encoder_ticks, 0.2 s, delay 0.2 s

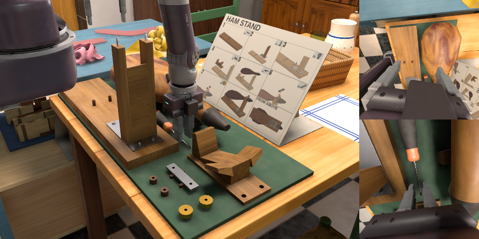R joints -24 67 33 64 -1 17 116, 434 -25 803, 0 -1 -100, 100 -2 0, 22. L joints 26 28 27 95 0 30 48, 414 365 1037, 0 0 -100, 96 -28 0, 94. Torso joints 852. Base. Camera -29 -690 1310, 49 72 -50, 82 -57 -1
1776,2808,2420,2775,2035,2238,3370,22,2348,2367,2355,3124,2045,2393,2593,94,852,0,0,2048

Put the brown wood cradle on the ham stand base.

1832,2648,2445,2896,2043,2255,3304,22,2347,2367,2355,3124,2045,2392,2594,94,851,0,0,2048
